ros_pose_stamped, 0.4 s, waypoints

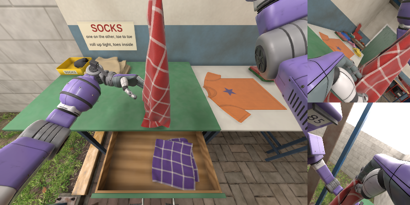R 468 -9 1297, -23 42 -88, -26 85 47, 0, tips 15 48 121, 22 55 125, 4 54 125, -13 49 122. L 478 53 1002, -79 -57 -21, -58 81 0, 38, tips 15 -20 124, 21 -73 125, 4 -73 125, -12 -74 122. Base. Head 0 48. Camera 174 0 1283, 67 0 -74, 0 -100 0
right_pose: {position: {x: 0.4679, y: -0.0092, z: 1.2973}, orientation: {x: 0.154, y: -0.957, z: -0.232, w: 0.081}}
right_gripper: {position: 0.0000}
right_thumb: {thumb_x: 0.0149, thumb_y: 0.0481, thumb_z: 0.1213}
right_index: {index_x: 0.0222, index_y: 0.0545, index_z: 0.1253}
right_middle: {middle_x: 0.0042, middle_y: 0.0544, middle_z: 0.1249}
right_ring: {ring_x: -0.0128, ring_y: 0.0494, ring_z: 0.1215}
left_pose: {position: {x: 0.4776, y: 0.0534, z: 1.0016}, orientation: {x: 0.237, y: -0.741, z: 0.193, w: 0.598}}
left_gripper: {position: 0.0378}
left_thumb: {thumb_x: 0.0153, thumb_y: -0.0204, thumb_z: 0.1241}
left_index: {index_x: 0.0206, index_y: -0.0733, index_z: 0.1251}
left_middle: {middle_x: 0.0040, middle_y: -0.0730, middle_z: 0.1250}
left_ring: {ring_x: -0.0125, ring_y: -0.0741, ring_z: 0.1216}
base: {forward: 0.0000, left: 0.0000, turn_left: 0.000}
head: {pan: -0.001, tilt: 0.837}

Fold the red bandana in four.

right_pose: {position: {x: 0.4676, y: -0.0092, z: 1.2974}, orientation: {x: 0.154, y: -0.957, z: -0.232, w: 0.081}}
right_thumb: {thumb_x: 0.0179, thumb_y: 0.0657, thumb_z: 0.1124}
right_index: {index_x: 0.0198, index_y: 0.0390, index_z: 0.1186}
right_middle: {middle_x: 0.0046, middle_y: 0.0467, middle_z: 0.1212}
right_ring: {ring_x: -0.0128, ring_y: 0.0494, ring_z: 0.1216}
left_pose: {position: {x: 0.4652, y: 0.0487, z: 0.9985}, orientation: {x: 0.237, y: -0.740, z: 0.193, w: 0.598}}
left_thumb: {thumb_x: 0.0154, thumb_y: -0.0201, thumb_z: 0.1242}
left_index: {index_x: 0.0206, index_y: -0.0734, index_z: 0.1251}
left_middle: {middle_x: 0.0040, middle_y: -0.0734, middle_z: 0.1251}
left_ring: {ring_x: -0.0125, ring_y: -0.0745, ring_z: 0.1216}
head: {pan: -0.001, tilt: 0.835}
